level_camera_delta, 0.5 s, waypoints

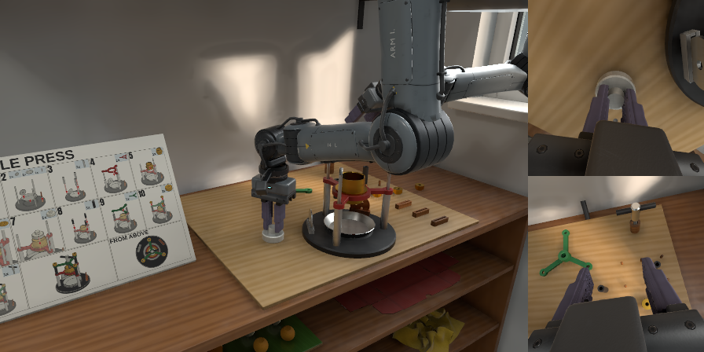R 272 262 1133, -36 71 61, 86 0 51, 64. L 20 459 871, 0 100 0, 87 0 -49, 20. Base. Camera 505, 0 36 93, 100 1 0

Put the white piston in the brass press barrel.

R500501500 L520430500500514500480 B500501500
